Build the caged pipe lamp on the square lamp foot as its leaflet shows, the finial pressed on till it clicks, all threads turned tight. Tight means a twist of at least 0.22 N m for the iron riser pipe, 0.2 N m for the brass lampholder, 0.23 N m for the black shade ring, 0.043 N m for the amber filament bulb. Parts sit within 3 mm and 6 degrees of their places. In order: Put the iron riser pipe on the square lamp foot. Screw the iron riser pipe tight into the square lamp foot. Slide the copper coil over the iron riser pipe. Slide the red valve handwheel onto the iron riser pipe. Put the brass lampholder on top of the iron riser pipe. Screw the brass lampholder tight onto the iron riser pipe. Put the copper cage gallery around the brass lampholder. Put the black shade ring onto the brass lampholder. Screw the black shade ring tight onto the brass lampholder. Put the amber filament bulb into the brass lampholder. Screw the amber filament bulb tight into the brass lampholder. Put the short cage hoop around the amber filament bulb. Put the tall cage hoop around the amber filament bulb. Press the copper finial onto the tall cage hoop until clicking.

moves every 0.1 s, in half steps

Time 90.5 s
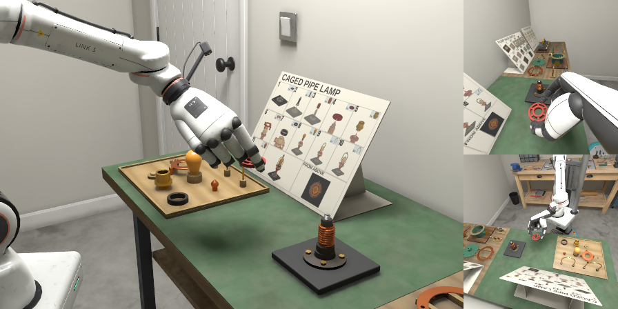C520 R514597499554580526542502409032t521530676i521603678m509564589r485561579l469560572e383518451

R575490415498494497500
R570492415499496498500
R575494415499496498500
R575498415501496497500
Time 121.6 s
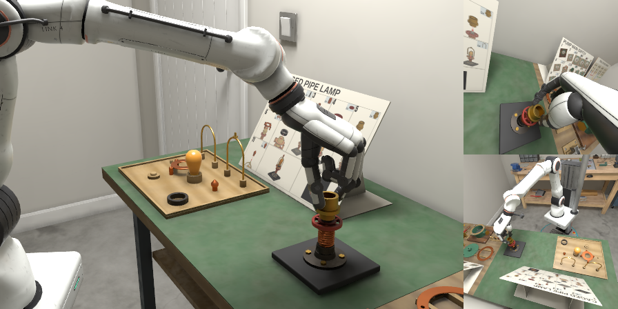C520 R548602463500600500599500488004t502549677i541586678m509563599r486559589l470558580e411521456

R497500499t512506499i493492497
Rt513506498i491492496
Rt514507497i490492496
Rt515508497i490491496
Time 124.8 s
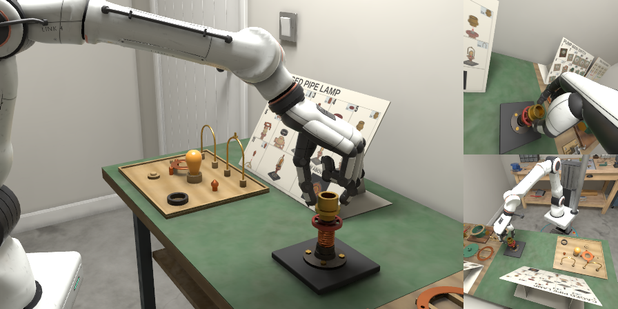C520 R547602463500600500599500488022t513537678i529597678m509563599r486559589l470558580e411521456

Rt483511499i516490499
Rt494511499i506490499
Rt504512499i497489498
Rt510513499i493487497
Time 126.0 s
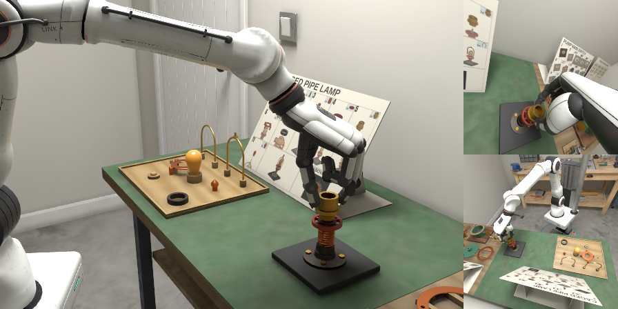C520 R548602462500600500599500488014t512542677i529592678m509563599r486559589l470558580e411521456

Rt513512497i494489497
Rt506500500i496501500
Rt503497500i498504500
Rt501496499i499505500
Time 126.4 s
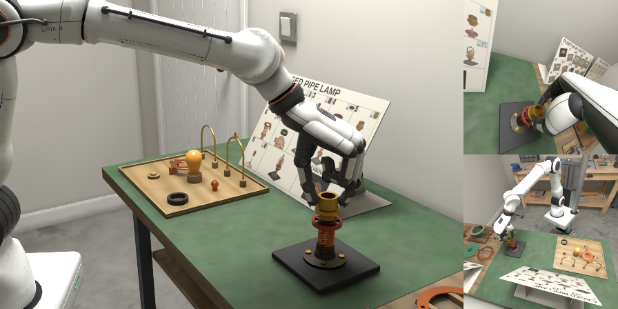C520 R547602462500600500599500488019t520539677i522595678m509563599r486559589l470558580e411521456

Rt497497499i504503499
Rt488501500i512499500
Rt481506500i518494500
Rt481511500i518490500
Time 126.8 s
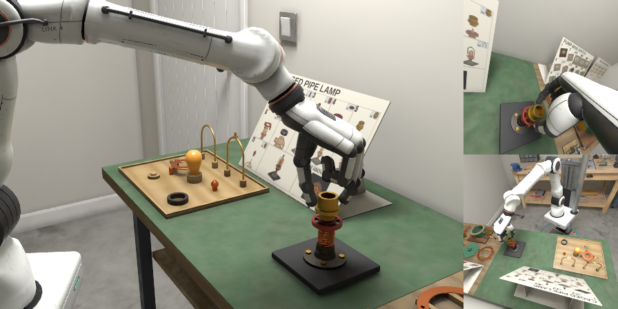C520 R548602463500600500599500488020t508538677i534596678m509563599r486559589l470558580e411521456

Rt489511500i510490500
Rt500512500i500489499
Rt509513499i494488497
Rt510512499i493488497
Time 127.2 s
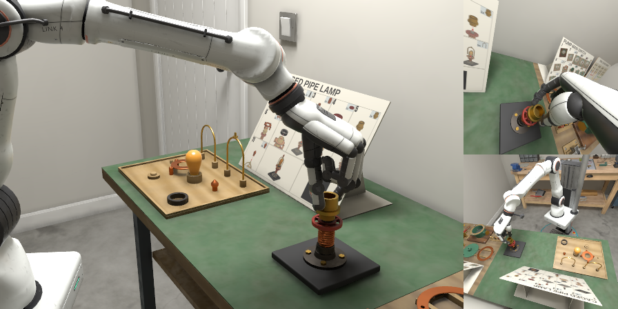C520 R548602463500600500599500487002t500550677i542585678m509563599r486559589l470558580e411521456

Rt511506500i494491498
Rt512505500i494492497
Rt513505499i492492496
Rt513506498i491493496
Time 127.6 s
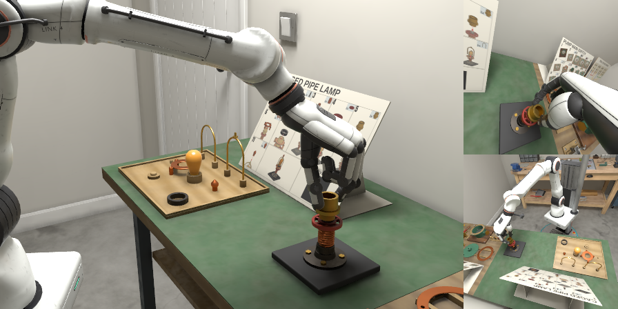C520 R548602463500600500599500488006t504547677i539587678m509563599r486559589l470558580e411521456

Rt514507497i490492496
R497498499t515508497i491491496
Rt515510497i492490497
Rt513512497i493489497
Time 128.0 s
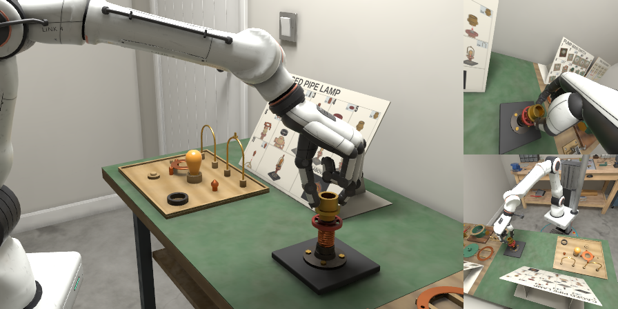C520 R548602462500600500599500488015t514541677i527592678m509563599r486559589l470558580e411521456

Rt511513497
Rt504498500i497502500
Rt501496499i499505500
Rt499496499i502505500
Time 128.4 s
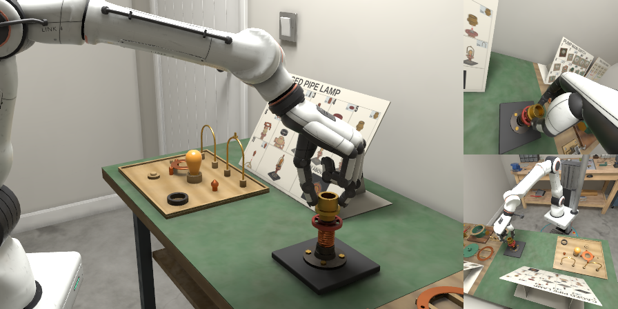C520 R548602462500600500599500488020t520538677i522595678m509563599r486559589l470558580e411521456

Rt492499500i509502500
Rt484504500i516496500
Rt480510500i519491500
Rt485511500i513489500
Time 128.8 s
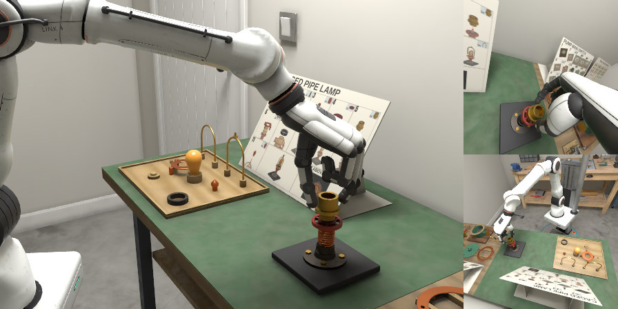C520 R548602463500600500599500488017t504540677i538593678m509563599r486559589l470558580e411521456

Rt495511500i504490499
Rt506512500i496489498
Rt511513499i493488497
Rt511507500i494491498
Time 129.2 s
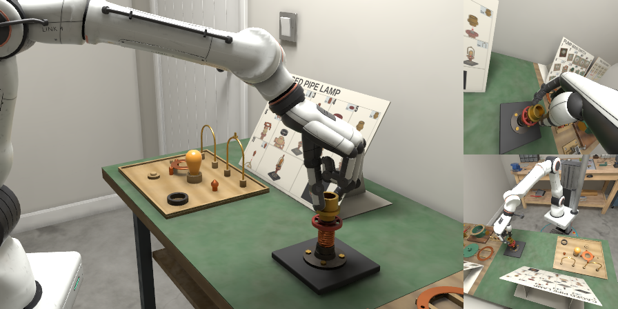C520 R548602463500600500599500487002t500550677i542585678m509563599r486559589l470558580e411521456

Rt511506499i494491497
Rt512505499i493492497
Rt513506498i492492496
Rt514506498i490493496
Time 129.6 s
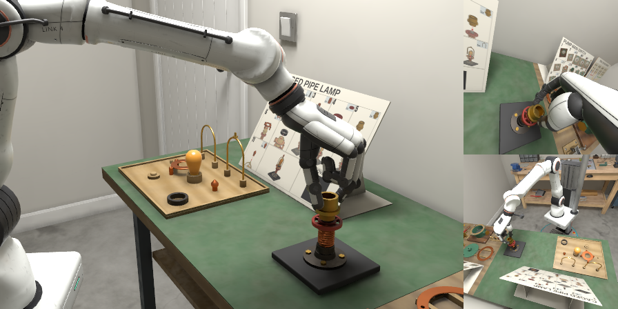C520 R548602463500600500599500488008t505546677i538588678m509563599r486559589l470558580e411521456

Rt515508497i490492496
Rt515509497i491491496
Rt514511497i493489497
Ri494488497
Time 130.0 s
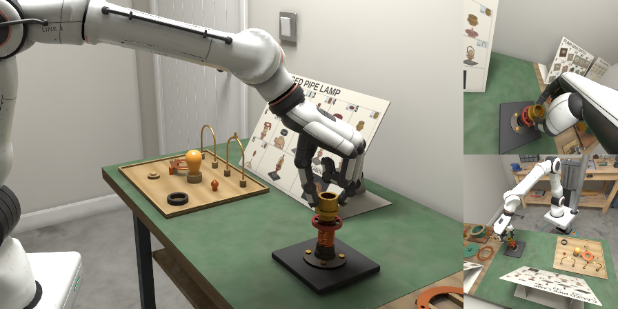C520 R548602462500600500599500488016t515541677i527593678m509563599r486559589l470558580e411521456

Rt505499500i496501500
Rt502497500i498504500
Rt500496500i500505500
Rt495498500i506503500
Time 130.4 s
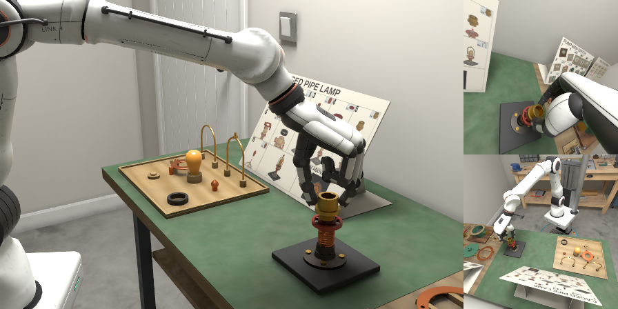C520 R548602463500600500599500488021t520537677i521597678m509563599r486559589l470558580e411521456

Rt486502500i513498500
Rt481508500i519492500
Rt482511500i517490500
Rt491511499i508490499
